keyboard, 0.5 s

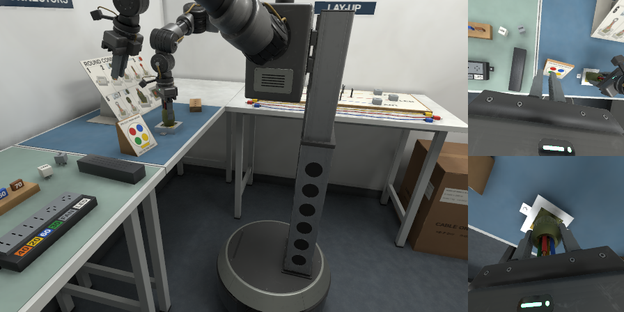R -270 371 1108, 0 100 0, -51 0 86, 50. L -345 157 850, -38 91 15, 36 0 93, 13. Base. Camera 1292, 1 45 89, 100 -1 0

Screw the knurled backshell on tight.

R> w1 e55 x10
